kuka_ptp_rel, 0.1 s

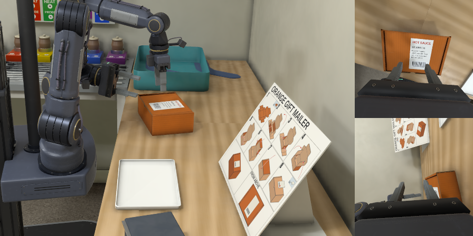R joints -65 20 14 135 102 -101 47, 313 -87 173, 88 -44 -15, -15 4 -99, 50. L joints -62 31 -32 83 -3 78 36, 419 -4 148, 6 0 -100, 7 -100 0, 60. Torso joints 342. Base. Camera 83 -1623 677, 22 90 -37, 97 -23 3

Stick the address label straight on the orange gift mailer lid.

R: PTP_REL {A1 0.01, A2 -0.03, A3 -0.02, A4 -0.06, A5 -0.04, A6 0.01, A7 -0.09}
L: PTP_REL {A1 1.00, A2 -0.40, A3 -0.35, A4 -1.41, A5 -0.59, A6 0.87, A7 -1.35}
